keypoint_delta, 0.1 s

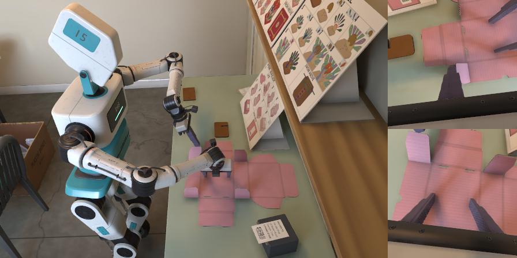R 40 1152 1113, 4 88 48, 100 0 -7, 90. L -48 1099 1272, 37 93 -2, -7 1 -100, 0. Base. Camera 1171, -3 62 78, 100 6 0

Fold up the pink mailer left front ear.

R499517501495502497504502497 L500505460498498483499501492 B500500500
